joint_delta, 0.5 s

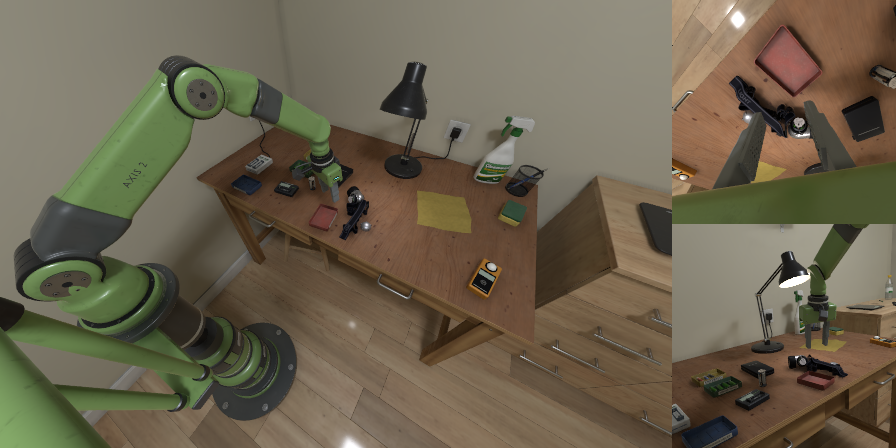R joints 15 54 75 -16 50 -3, 524 -150 123, 13 -8 -99, 39 92 -2, 50. Camera 66 -441 631, 55 32 -77, 51 -86 0

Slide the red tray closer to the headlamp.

R481609400477447669499
